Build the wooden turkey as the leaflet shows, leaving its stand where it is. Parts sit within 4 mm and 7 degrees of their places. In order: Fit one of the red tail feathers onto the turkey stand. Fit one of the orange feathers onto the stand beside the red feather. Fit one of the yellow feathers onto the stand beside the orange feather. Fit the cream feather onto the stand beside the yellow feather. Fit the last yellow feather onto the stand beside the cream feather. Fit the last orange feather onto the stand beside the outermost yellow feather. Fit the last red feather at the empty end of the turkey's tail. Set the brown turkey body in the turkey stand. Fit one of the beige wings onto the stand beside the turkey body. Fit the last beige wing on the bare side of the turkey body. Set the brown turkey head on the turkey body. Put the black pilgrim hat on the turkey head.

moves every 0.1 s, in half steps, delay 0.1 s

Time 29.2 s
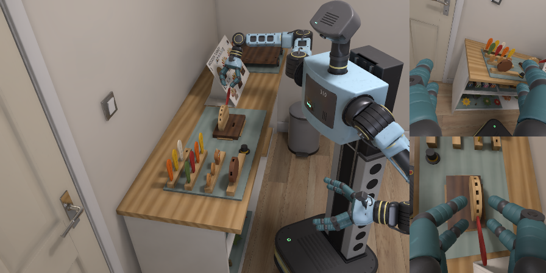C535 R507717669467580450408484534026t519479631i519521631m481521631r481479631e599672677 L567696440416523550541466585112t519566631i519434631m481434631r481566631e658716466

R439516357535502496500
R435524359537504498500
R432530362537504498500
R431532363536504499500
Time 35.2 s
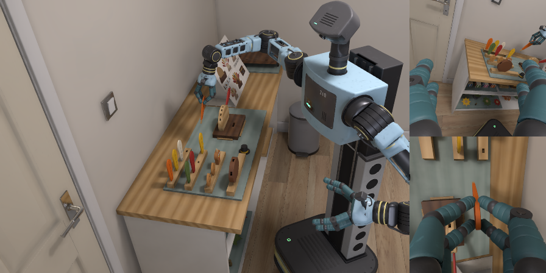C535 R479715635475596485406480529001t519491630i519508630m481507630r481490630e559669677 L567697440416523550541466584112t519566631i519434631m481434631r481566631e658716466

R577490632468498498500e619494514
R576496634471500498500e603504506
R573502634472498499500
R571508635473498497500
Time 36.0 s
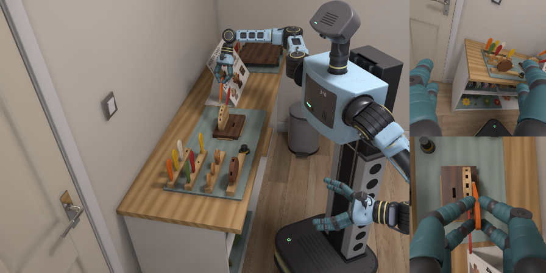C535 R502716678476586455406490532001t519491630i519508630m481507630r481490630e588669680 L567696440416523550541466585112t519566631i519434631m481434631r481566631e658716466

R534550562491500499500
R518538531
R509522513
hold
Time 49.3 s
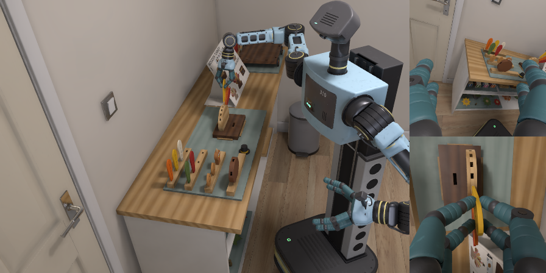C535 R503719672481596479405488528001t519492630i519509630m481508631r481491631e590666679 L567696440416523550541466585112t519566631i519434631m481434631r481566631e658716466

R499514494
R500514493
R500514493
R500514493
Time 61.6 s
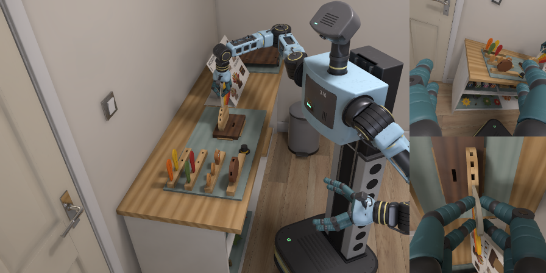C535 R499721658492599514404489526003t519490630i519510630m481510631r481490631e574665679 L567697440416523550541466585112t519566631i519434631m481434631r481566631e658716466

R502492501t500488500i500511500m500512499r500488499
R502480501t500491501m500510500r500490500
R501466498i500507501r500494500
R497446493
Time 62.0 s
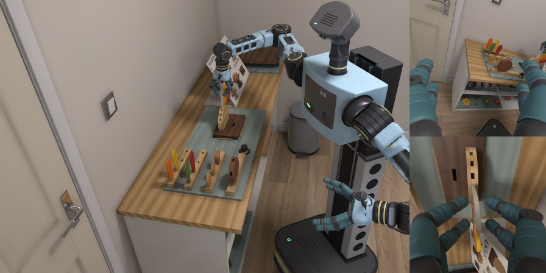C535 R499719658492599514404489526023t519480630i519519630m481520631r481480631e574665679 L567697440416523550541466585112t519566631i519434631m481434631r481566631e658716466

R490430482502500501500m500501500
R476426459501500503500
R460436432501500506500
R445460408501500506500
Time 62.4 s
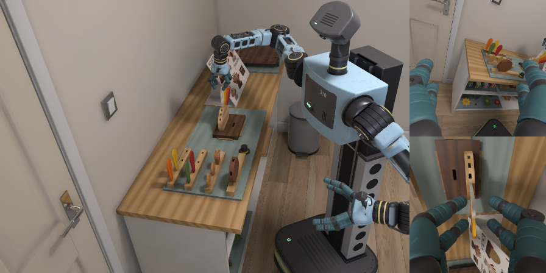C535 R497709654491599515404488526026t519479631i519521631m481521631r481479631e571665679 L567696440416523550541466585112t519566631i519434631m481434631r481566631e658716466

R436484393501500506500
R429506384500500507500
R429520381502498508500
R430530382502498511500e391526445
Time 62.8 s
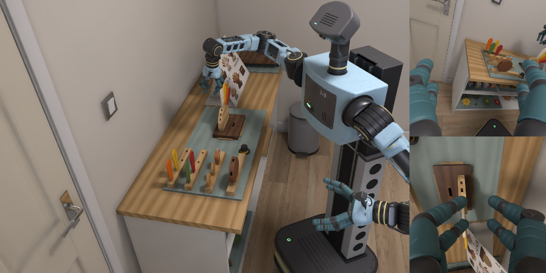C535 R486706637488598516405485526026t519479631i519521631m481521631r481479631e554669675 L567697440416523550541466585112t519566631i519434631m481434631r481566631e658716466

R432536383502498511500
R432540383501498513500
R431542385501498513500
R430544387501498513500
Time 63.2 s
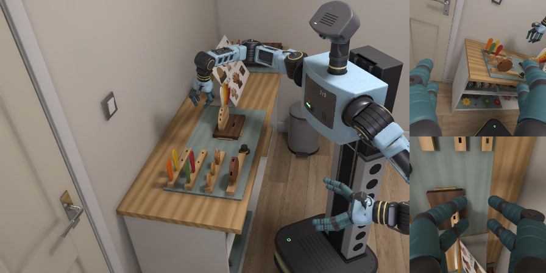C535 R475712619483597517405479525026t519479631i519521631m481521631r481479631e537674665 L567697440416523550541466585112t519566631i519434631m481434631r481566631e658716466

R427546387501498513500
R426548389501498513500
R426550389501498510500
R427550392501498510500e443518392
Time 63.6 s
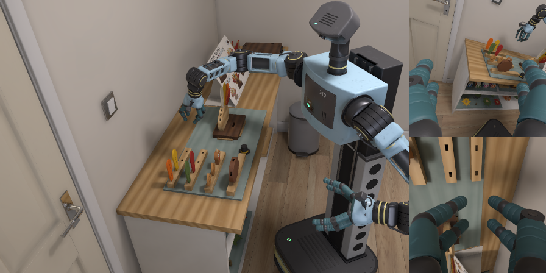C535 R463719600478596518406474524026t519479631i519521631m481521631r481479631e524678651 L567697440416523550541466585112t519566631i519434631m481434631r481566631e658716466

R427552392501498510500e450514388
R429552396502498511500
R433550400501498510500
R445544415501498510500
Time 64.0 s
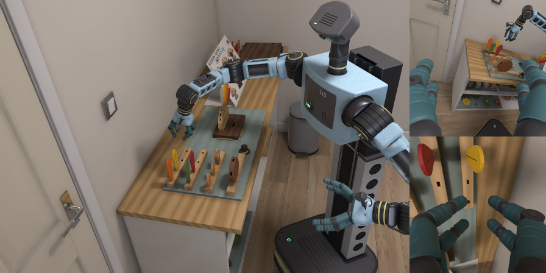C535 R451728583474595519407470523026t519479631i519521631m481521631r481479631e516681632 L567697440416523550541466585112t519566631i519434631m481434631r481566631e658716466

R459536438
R476522463
hold
hold
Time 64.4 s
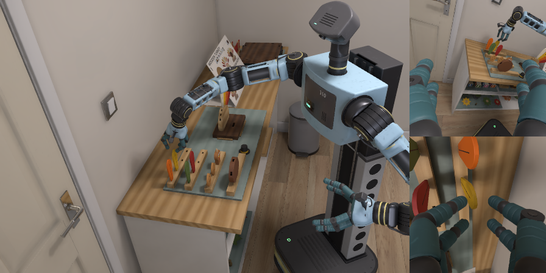C535 R444733572471594519408467523026t519479631i519521631m481521631r481479631e513683618 L567697440416523550541465585112t519566631i519434631m481434631r481566631e658716466

hold
hold
hold
R498520503t500504500i500495500m500495500r500504500
R498540503
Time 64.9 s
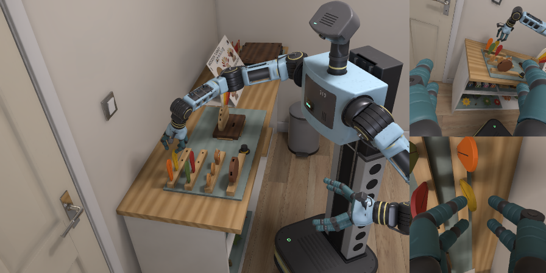C535 R444733572471594519408467522026t519479631i519521631m481521631r481479631e513683617 L567697440416523550541465585112t519566631i519434631m481434631r481566631e658716466

R500558504t500504500i500494500r500504500
R501562503t500504500i500494500m500495500r500504500
R502552504t500504500i500494500m500495500r500504500
R501536503t500504500i500494500r500504500
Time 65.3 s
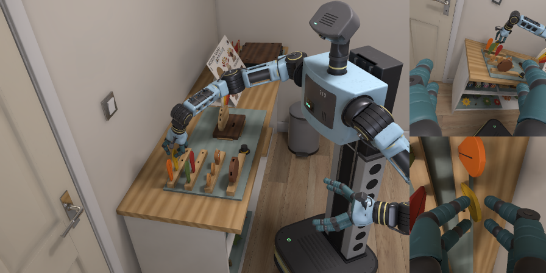C535 R443741572471594519408467522016t519484631i519516631m481516631r481483631e513686616 L567697440416523550541465585112t519566631i519434631m481434631r481566631e658716466

Rt500504500i500494500m500495500r500504500
Rt500504500i500494500m500495500r500504500
Rt500504500i500494500m500495500r500504500
Rt500499500i500499499m500495500r500504500
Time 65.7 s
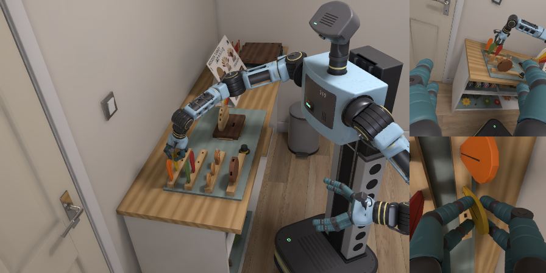C535 R443746572471594519408467522005t519488631i519509632m481511631r481488631e514688615 L567697440416523550541466585112t519566631i519434631m481434631r481566631e658716466

Rt500501499i500496498m500498499r500502499
Rt500505498i500490495m500492496r500507497
Rt500510496i500485493m500487493r500512494
Rt500511496i500484492m500485493r500514493
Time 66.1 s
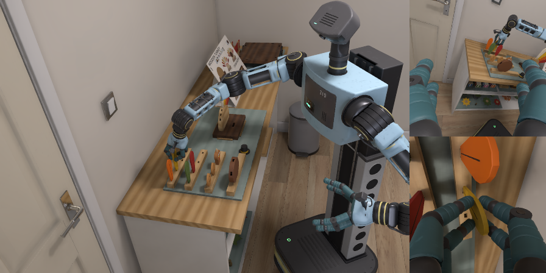C535 R443746572471594519408467522003t519488631i519508631m481509631r481489631e514688615 L567697440416523550541465585112t519566631i519434631m481434631r481566631e658716466

Rt500510496
Rr500513494
R503492502i500484492
R503482502m500487493
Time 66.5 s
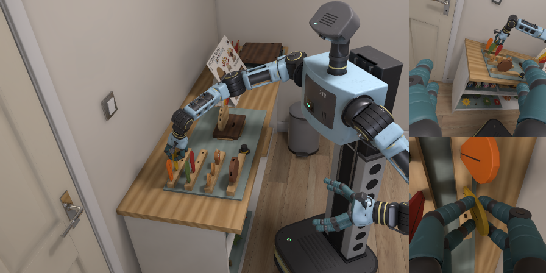C535 R443746572471594519408467522001t519490630i519508631m481508631r481490630e514688615 L567697440416523550541465585112t519566631i519434631m481434631r481566631e658716466

R501464503
R501444503
R507430512501500498500e496468517
R519426526502500497500
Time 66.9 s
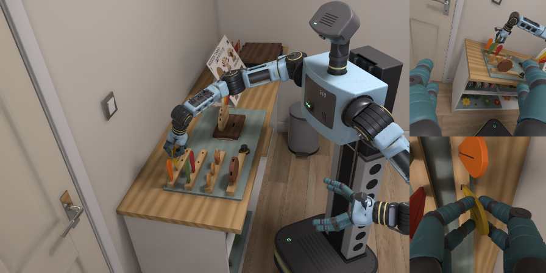C535 R443740572471594519408467522001t519490630i519507631m481508630r481490630e513687616 L567697440416523550541465585112t519566631i519434631m481434631r481566631e658716466

R535428549504502493500
R554436575506502490500
R569446593510502488500
R577456606511502486500
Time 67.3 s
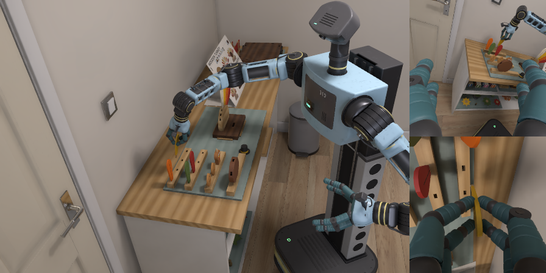C535 R449729580474594521407469522001t519490630i519507631m481507630r481490630e514682624 L567697440416523550541465584112t519566631i519434631m481434631r481566631e658716466

R581464611514504483500
R582468614515504481500e536482589
R583472612515504481500
R581476611515504481500
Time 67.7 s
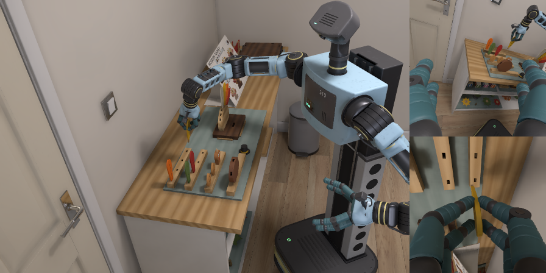C535 R462723597482594528405475521001t519490630i519507631m481507630r481490630e518680640 L567697440416523550541465584112t519566631i519434631m481434631r481566631e658716466

R581478611515504481500
R581478611516504479500
R583480612516504479500
R583480615515504481500
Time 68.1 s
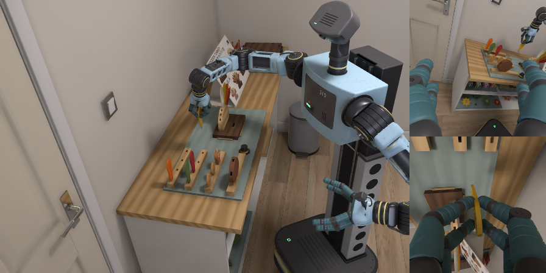C535 R475719615491593535404483521001t519490630i519507631m481507630r481490630e526678653 L567697440416523550541466584112t519566631i519434631m481434631r481566631e658716466

R583480615514504483500i500485493m500488495e571472571
R582482614512504484500e576468570
R573486601510504488500e577474558
R559494583506504490500e566484545
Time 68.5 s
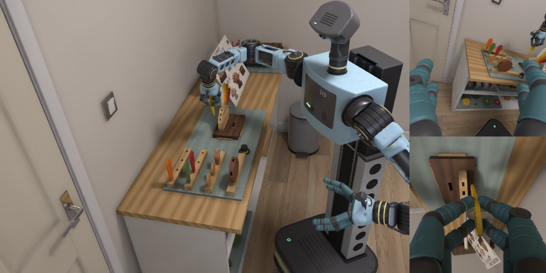C535 R487716633500591542403489522001t519490630i519507631m481507630r481490630e537674665 L567697440416523550541466584112t519566631i519434631m481434631r481566631e658716466

R542500557504502493500
R525500532
hold
hold
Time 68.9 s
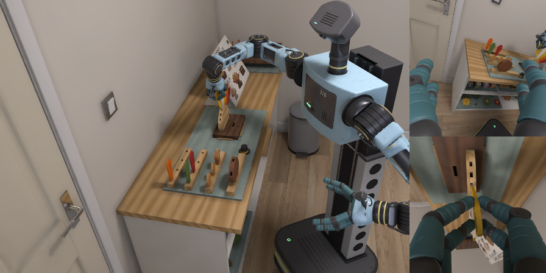C535 R494715642503590544403492523001t519490630i519507631m481507630r481490630e546672671 L567697440416523550541466585112t519566631i519434631m481434631r481566631e658716466

hold
hold
R503502502502502501500
R505506503502502504500
R505510503501500506500
